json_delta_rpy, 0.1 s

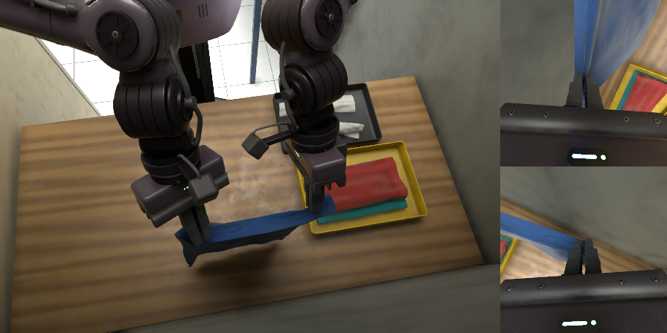R 608 -78 510, 56 0 -83, 32 -92 22, 4. L 610 109 475, 56 -1 -83, -83 1 -56, 4. Base. Camera 693 -45 1012, -30 13 -94, 30 95 3

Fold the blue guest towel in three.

{"right": {"position": {"x": -1.5, "y": 0.9, "z": -2.9}, "grip": 0.00}, "left": {"position": {"x": -0.5, "y": 0.5, "z": -1.7}, "grip": 0.00}}
